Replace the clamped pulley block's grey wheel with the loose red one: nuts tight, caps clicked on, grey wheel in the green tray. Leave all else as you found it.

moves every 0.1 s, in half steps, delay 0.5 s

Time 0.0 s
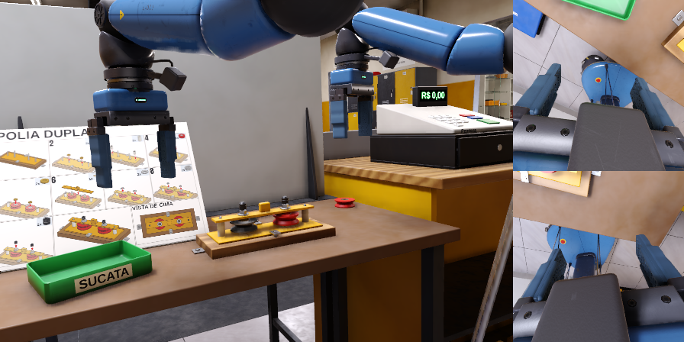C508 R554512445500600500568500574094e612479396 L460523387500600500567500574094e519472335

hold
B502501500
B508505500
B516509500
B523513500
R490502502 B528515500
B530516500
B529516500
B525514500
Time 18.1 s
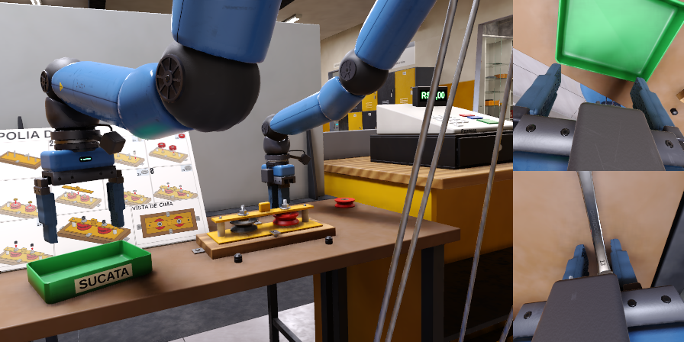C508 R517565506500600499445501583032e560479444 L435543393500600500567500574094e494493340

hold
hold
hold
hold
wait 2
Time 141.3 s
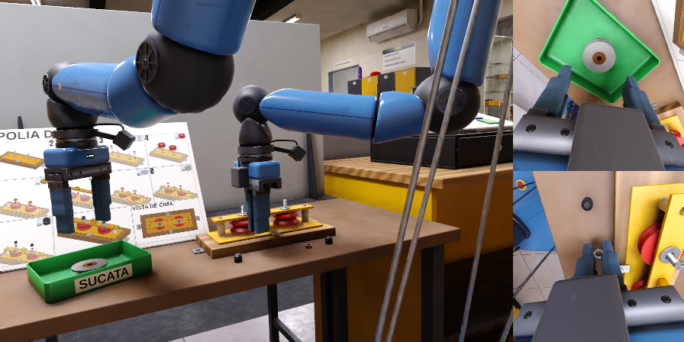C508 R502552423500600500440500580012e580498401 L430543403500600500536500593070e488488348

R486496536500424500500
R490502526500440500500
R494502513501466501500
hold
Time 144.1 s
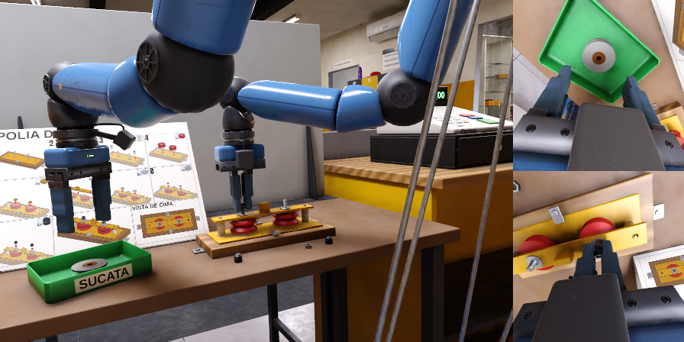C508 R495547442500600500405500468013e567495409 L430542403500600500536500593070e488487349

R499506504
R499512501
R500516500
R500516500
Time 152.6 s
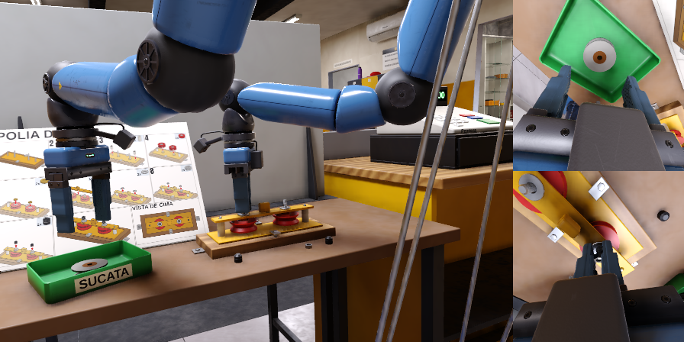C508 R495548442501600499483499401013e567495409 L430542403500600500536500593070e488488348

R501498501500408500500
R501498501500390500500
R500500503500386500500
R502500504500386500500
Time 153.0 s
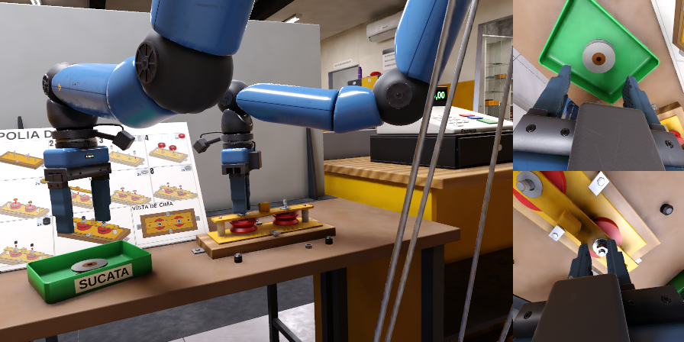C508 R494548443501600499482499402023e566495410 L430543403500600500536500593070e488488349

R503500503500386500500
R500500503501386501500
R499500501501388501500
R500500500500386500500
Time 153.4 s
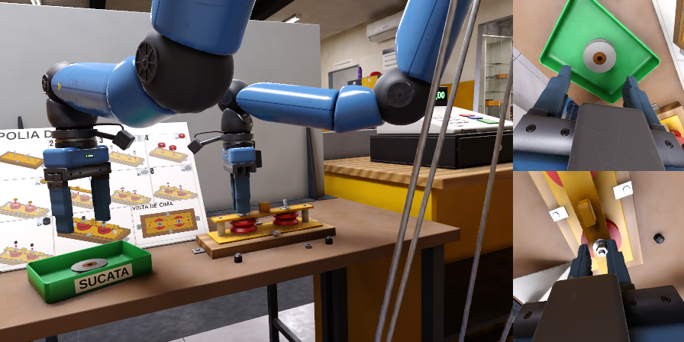C508 R494548443500600500538500408023e566495409 L430542403500600500536500593070e488488348

R501500499499386499500
R501498499500388500500
R500498500500386500500
R500500500500386500500
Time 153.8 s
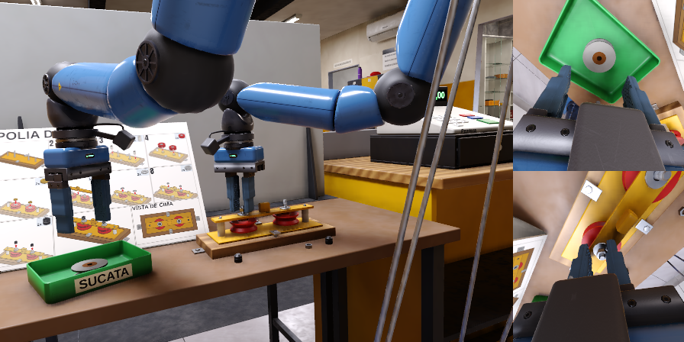C508 R494548443500600500595500470023e566495409 L430542403500600500536500593070e488488348

R500500500500388500500
R501500499500386500500
R501500499500386500500
R501500501500388500500
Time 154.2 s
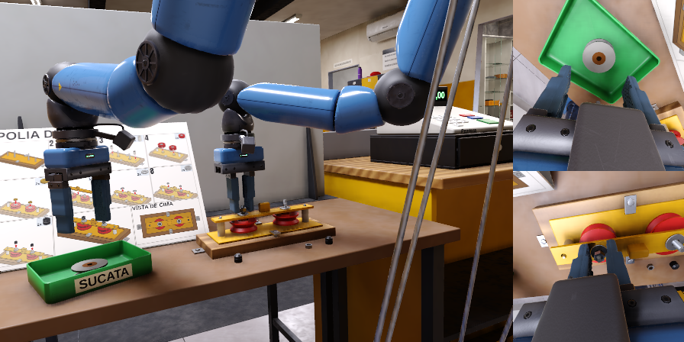C508 R494548443500600500584500554023e567495409 L430543403500600500536500593070e488488349

R501500501500388500500
R503498503503386500500
R503498503501386501500
R501500501500386500500
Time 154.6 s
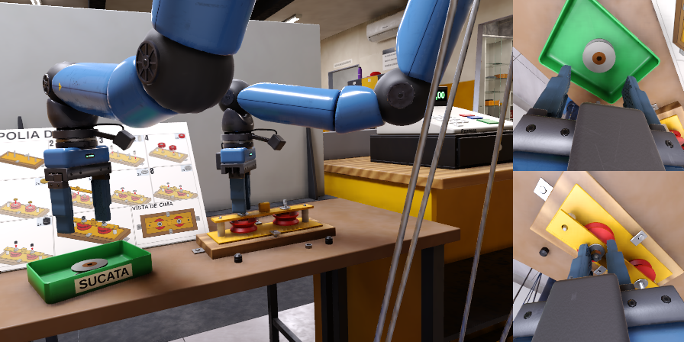C508 R494548443499600500513500599023e567495409 L430543403500600500536500593070e488488348

R499500501500386500500
R499500499500386500500
R500500500500394500478
R500498500500436500500
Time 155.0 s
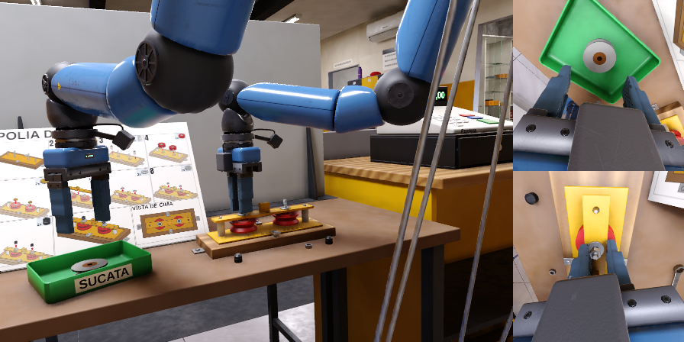C508 R494548443500600500433500574023e567495409 L430543403500600500536500593070e488488348

R500498500500478500500
hold
hold
hold
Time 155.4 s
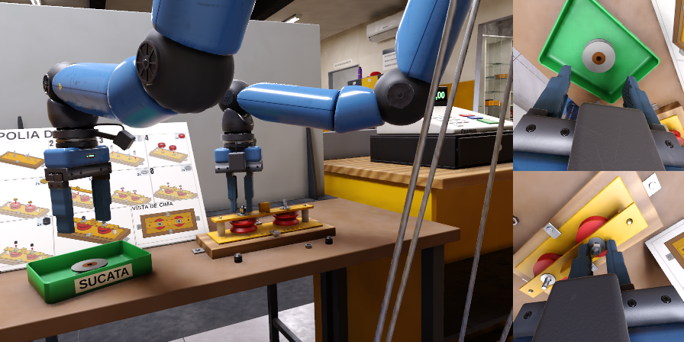C508 R494548443500600499400500496023e566495409 L430543403500600500536500593070e488488349

R499500499500508500500
R499500499501548501500
R499500499501592501500
R499500499499610501500
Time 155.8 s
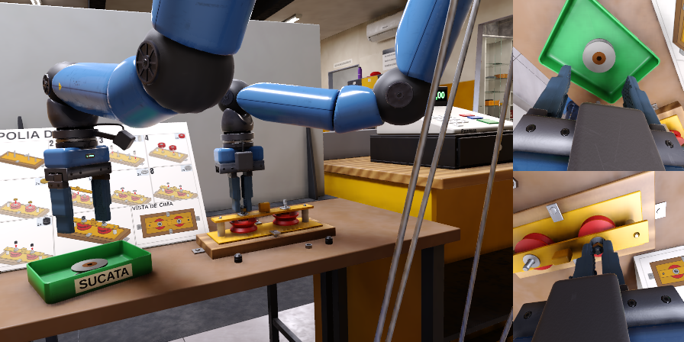C508 R494548443501600499406500467014e566494410 L430543403500600500536500593070e488488348

R496500499499614501500
R493500499501616501500
R490500499501616501500
R489500501500614503500
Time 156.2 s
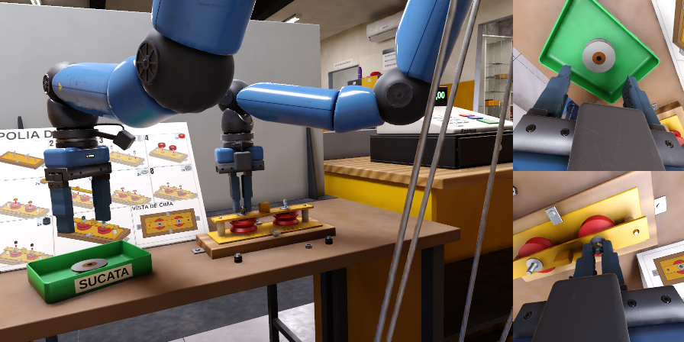C508 R494548443501600500402501482013e566495409 L430543403500600500536500593070e488488348

R487500502500614503500
R486500504502616504500
R485500508503616503500
R486500509503616503500
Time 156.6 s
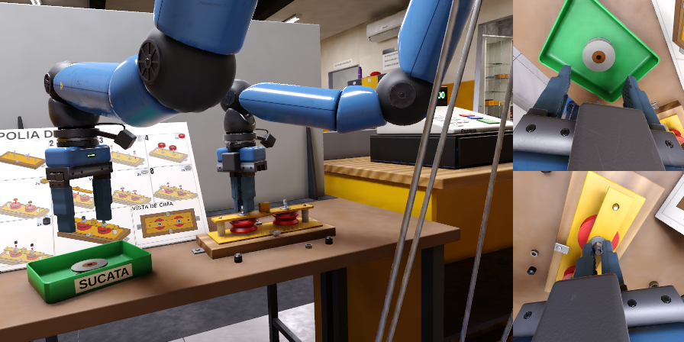C508 R496548443501600500422501563013e567495409 L430542403500600500536500593070e488488349

R488500511503616503500
R491500510503616503500
R493500510503616503500
R495500509504614501500
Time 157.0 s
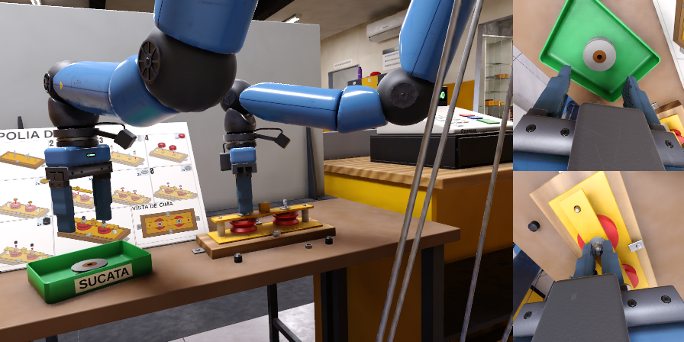C508 R496548442501600499498501600013e567495409 L430542403500600500536500593070e488488348

R495500509504614501500
R495500509504616501500
R495500509503616503500
R495500509501616501500
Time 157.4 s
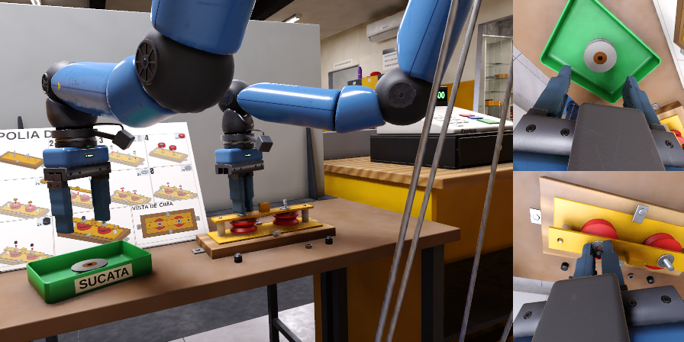C508 R495548442501600499575500566013e566495409 L430542403500600500536500593070e488488348

R496500510503616500500
R496500510504616501500
R495500509504614501500
R495500509503614500500
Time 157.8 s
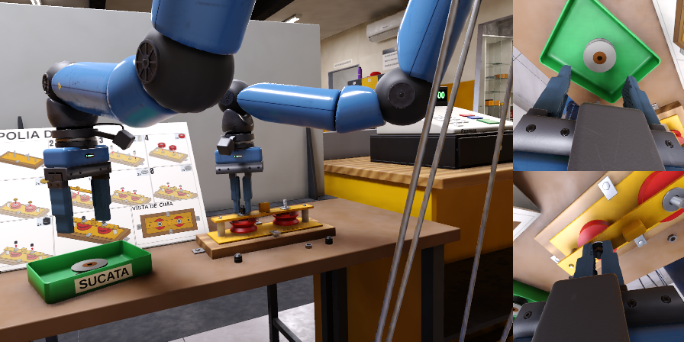C508 R495548442501600500599499485013e567495409 L430542403500600500536500593070e488488348

R495500509503608500510
R496500510503568503500
R496498510503524503500
hold
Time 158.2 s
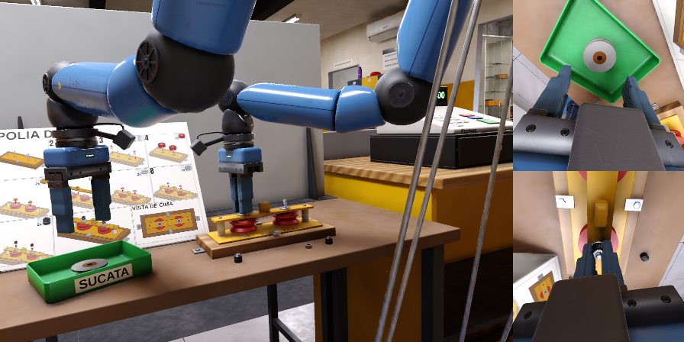C508 R495548442501600499552499414013e566495409 L430542403500600500536500593070e488488348

R499502504
hold
hold
hold
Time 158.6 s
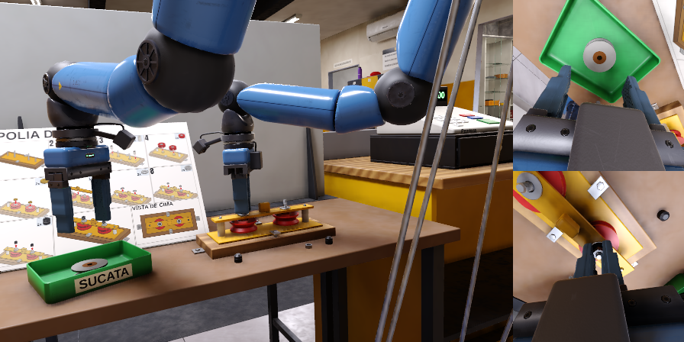C508 R495548442501600499483499401013e566495409 L430542403500600500536500593070e488488348

hold
hold
R500500500500452500500
R500500500500404500500
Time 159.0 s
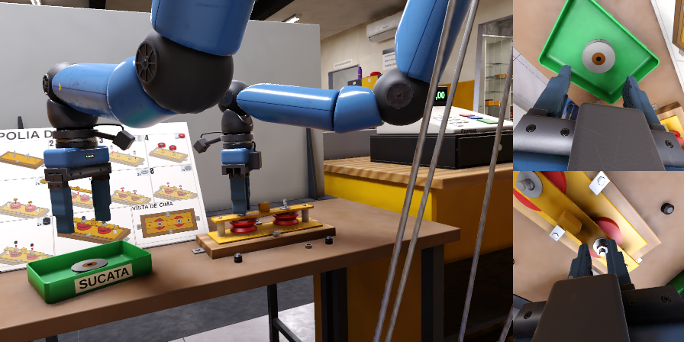C508 R494548443500600500481500402023e566495410 L430543403500600500536500593070e488488349

R500498500500388500500
R501498501500386500500
R501500501500386500500
R501500501500386500500
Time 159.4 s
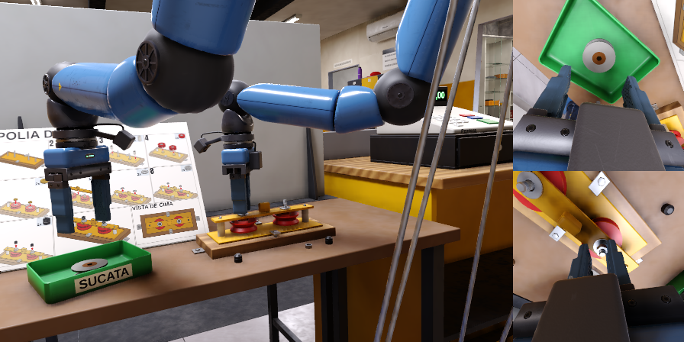C508 R494548443500600500486500401023e566495409 L430543403500600500536500593070e488488348

R500500500500386500500
R500500500500386500500
R500500500500388500500
R500498500500388500500
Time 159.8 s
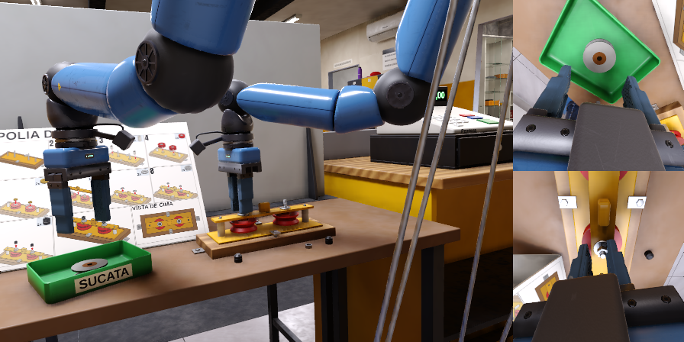C508 R494548443500600500566500425023e566495409 L430543403500600500536500593070e488488348

R500498500500386500500
R501500499500386500500
R501500499500386500500
R500500500500386500500
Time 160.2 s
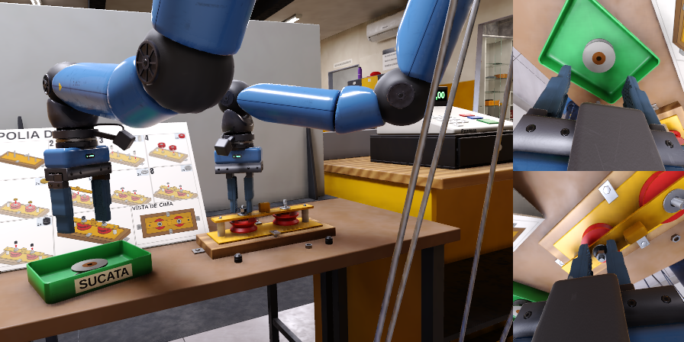C508 R494548443500600500600500502023e567495409 L430543403500600500536500593070e488488348

R500500500500388500500
R500500500500388500500
R500500500500386500500
R501500501500386500500
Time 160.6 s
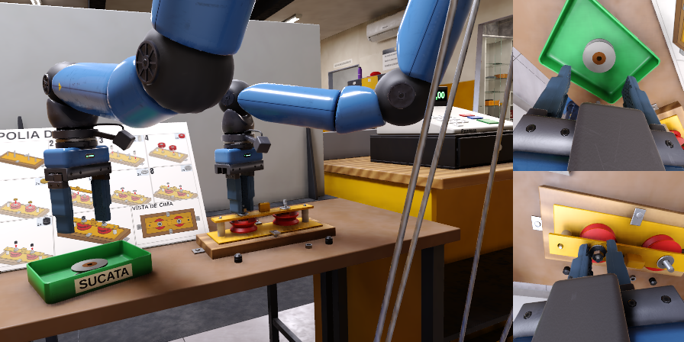C508 R494548443499600500563500578023e567495409 L430543403500600500536500593070e488488348

R501498501500386500500
R501498501500386500500
R501500501501388501500
R500500500501388501500
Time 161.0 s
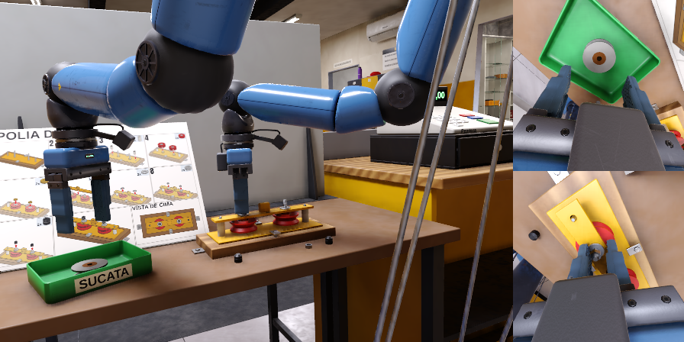C508 R494548443499600500481500598023e567495409 L430543403500600500536500593070e488488348

R500500500500386500500
R500500500500394500478
R500498500500436500500
R500498500500478500500
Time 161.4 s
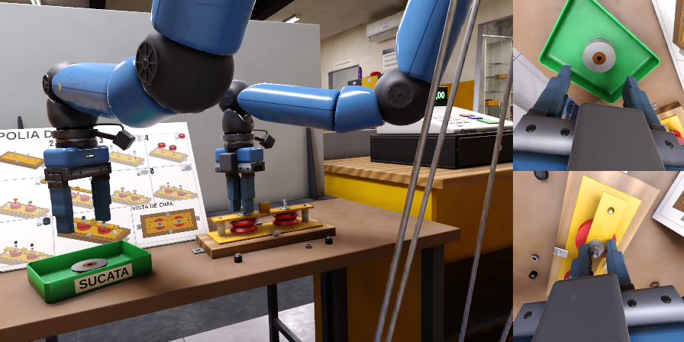C508 R494548443500600499412500548023e566495409 L430543403500600500536500593070e488488348

hold
R499500499500508500500
R499500499500548500500
R499500499501592501500
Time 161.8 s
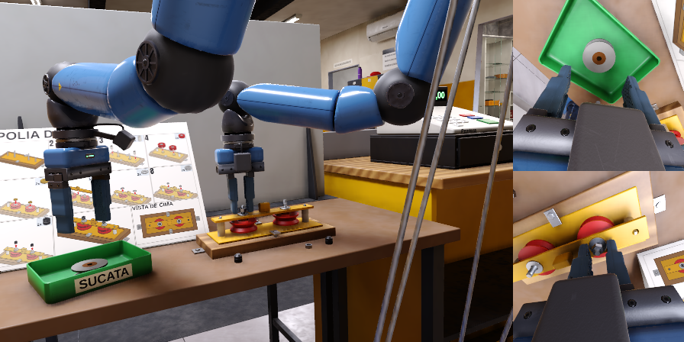C508 R494548443500600499404500471021e566495409 L430543403500600500536500593070e488488348

R499500499501612501500
R496500499500614500500
R493500499500614500500
R492500500501616501500
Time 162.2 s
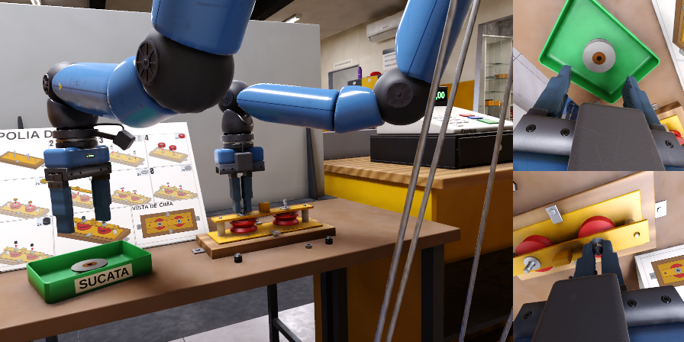C508 R494548443501600499403500474013e566495410 L430542403500600500536500593070e488488348

R490500502502616504500
R487500502502614504500
R488500505503616503500
R486500506503616503500
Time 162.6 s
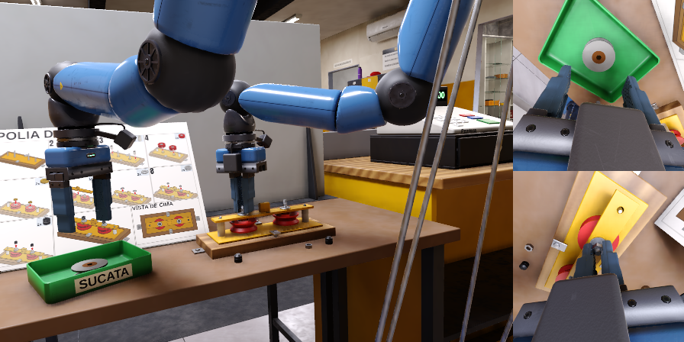C508 R495548443501600499416501554013e567495409 L430542403500600500536500593070e488488349

R486500509502616504500
R488500511502616504500
R489500512503616503500
R492498512503616503500
